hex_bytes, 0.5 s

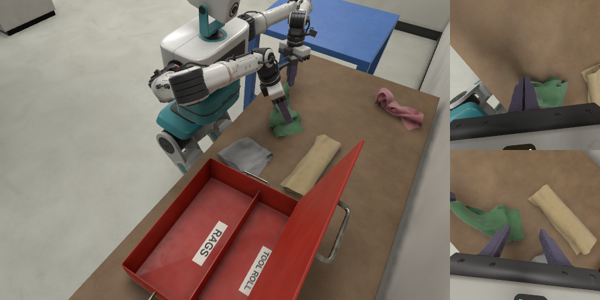R 230 767 834, 44 90 3, 9 0 -100, 71. L 283 808 1065, 3 98 -18, 59 -16 -79, 2. Base. Camera 904, 0 76 65, 100 -1 0

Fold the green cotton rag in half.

8487CD8A47BF729934780800800800800800800FD7800800800
